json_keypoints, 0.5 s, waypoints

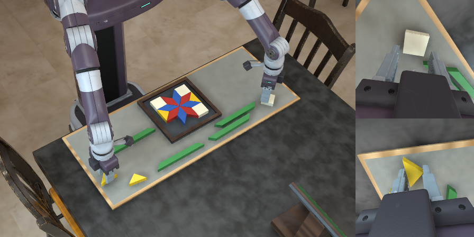R 577 -363 40, 0 -1 -100, -100 -7 0, 30. L 608 296 52, 0 1 -100, 62 -78 -1, 56. Base. Camera 1433 -733 1488, -50 38 -78, 58 82 3
{"right": {"points": [577.1, -362.0, 160.0, 602.4, -361.5, 40.0, 552.4, -364.9, 39.9]}, "left": {"points": [607.9, 295.7, 172.2, 631.2, 267.0, 52.0, 584.1, 326.0, 52.4]}, "base": [0.0, 0.0, 0.000]}

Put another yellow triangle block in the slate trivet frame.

{"right": {"points": [562.8, -332.7, 195.1, 583.2, -326.2, 75.0, 541.5, -340.3, 75.2]}, "left": {"points": [607.6, 295.6, 172.3, 631.0, 267.1, 52.0, 584.0, 326.2, 52.6]}, "base": [0.1, 0.1, 0.000]}
